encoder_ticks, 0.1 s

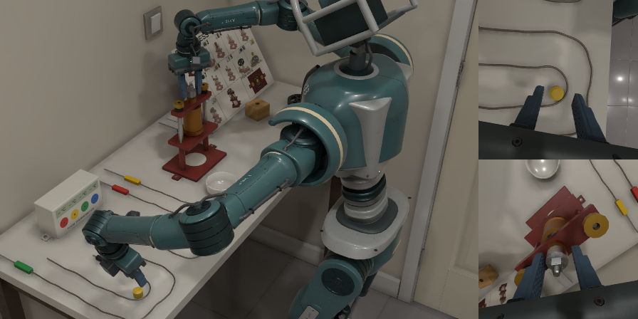R joints 103 14 -98 68 -77 90 -99, 545 -59 1103, 0 0 -100, 47 88 0, 37. L joints 95 87 -119 91 -69 69 -104, 344 470 914, -6 -34 -94, -99 17 0, 40. Torso joints 465. Base. Camera -448 1280 2021, 43 -70 -57, -85 -52 0
3217,2212,935,2823,1173,3075,919,37,3132,3043,689,3086,1262,2838,864,40,465,0,0,2048

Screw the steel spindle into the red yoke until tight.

3208,2212,950,2823,1161,3083,603,37,3131,3042,688,3085,1262,2837,864,40,465,0,0,2048
